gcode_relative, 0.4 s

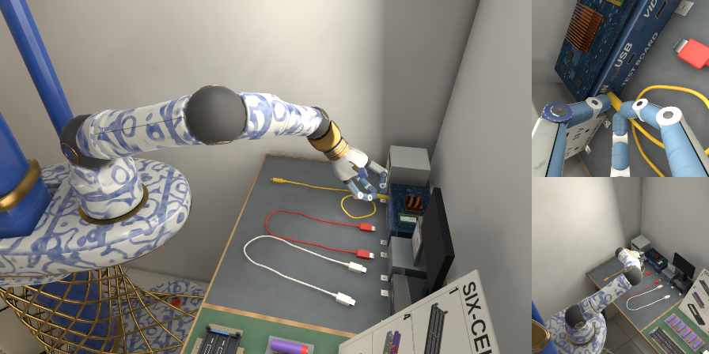R 703 11 43, 63 -20 -75, -71 23 -66, 10, tips 0 -21 147, 7 4 144, -8 4 144. Base. Camera 392 -667 651, 4 79 -62, 100 -8 -4

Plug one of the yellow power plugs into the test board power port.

G91 G1 X-6.9 Y2.4 Z-3.6 A0.0 B0.0 C0.0 S4.9
M100 (base) 0.4 -0.1 0.0
